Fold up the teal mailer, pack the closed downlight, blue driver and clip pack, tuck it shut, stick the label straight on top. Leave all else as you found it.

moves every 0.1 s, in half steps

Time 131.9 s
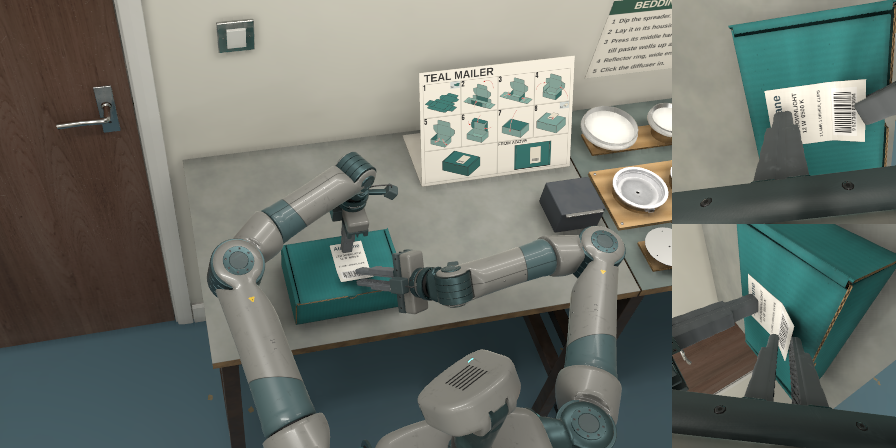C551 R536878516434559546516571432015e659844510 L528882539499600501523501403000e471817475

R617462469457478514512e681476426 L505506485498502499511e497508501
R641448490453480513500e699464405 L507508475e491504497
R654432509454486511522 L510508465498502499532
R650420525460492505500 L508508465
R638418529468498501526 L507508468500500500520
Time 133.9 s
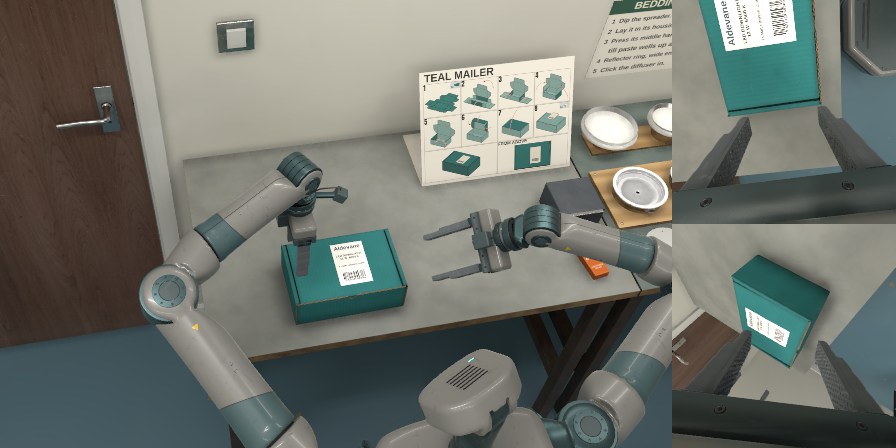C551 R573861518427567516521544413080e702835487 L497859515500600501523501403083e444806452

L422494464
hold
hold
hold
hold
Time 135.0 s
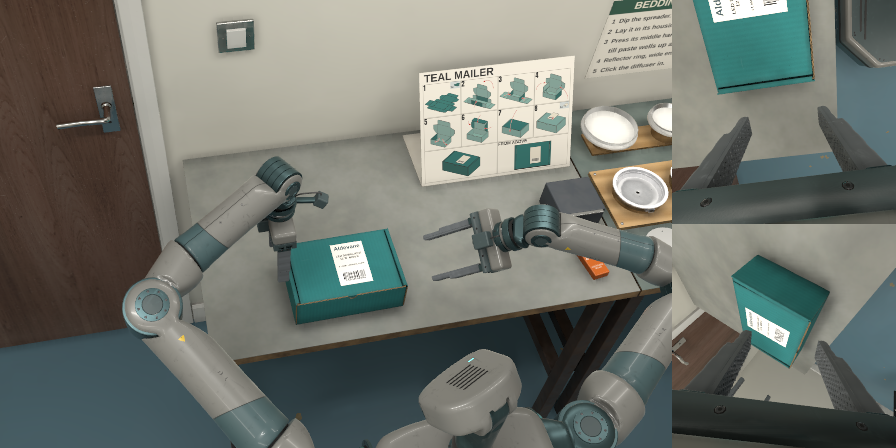C551 R573861518427567516521544413080e702835487 L490859512500600500523500403083e437808446

done
